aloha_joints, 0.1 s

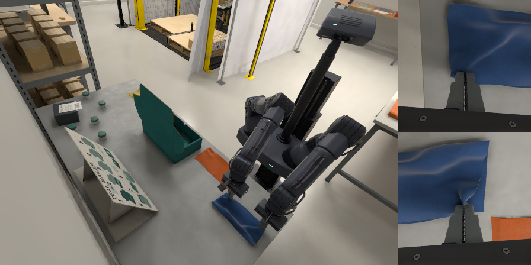R joints -53 69 -48 67 28 66 12, 535 53 29, 0 0 -100, 0 -100 0, 2. L joints -13 40 -19 86 -9 54 3, 530 230 30, 0 0 -100, 0 -100 0, 2. Torso joints 425. Base. Camera 1037 265 885, -53 -49 -69, -74 67 10
[-0.221, 0.702, -0.336, 1.507, -0.161, 0.950, 0.051, 0.02, -0.917, 1.200, -0.837, 1.177, 0.497, 1.158, 0.211, 0.02, 0.425, 0.000, 0.000, 0.000]

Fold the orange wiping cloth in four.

[-0.225, 0.701, -0.340, 1.511, -0.167, 0.944, 0.054, 0.27, -0.917, 1.198, -0.837, 1.178, 0.496, 1.159, 0.210, 0.27, 0.425, 0.000, 0.000, 0.000]
